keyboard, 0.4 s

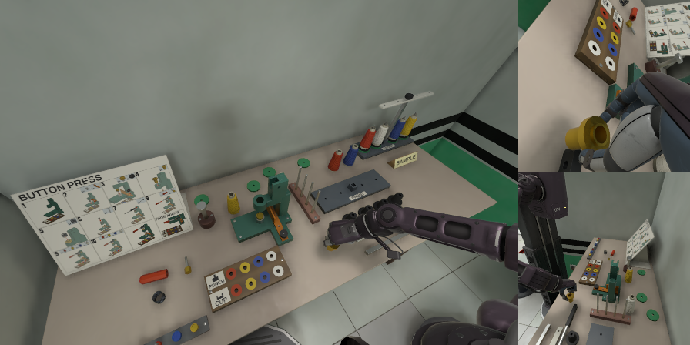R 229 622 266, -2 98 21, -99 1 -11, 20, tips 13 16 104, 12 61 105, 6 37 56, -8 34 50, -18 33 45. Base. Camera 702, 0 74 67, 100 0 0

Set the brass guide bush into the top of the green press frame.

> a70 r49 w12 e6 x15 middle 0 0 -2 ring 0 1 -1 little 0 1 -1
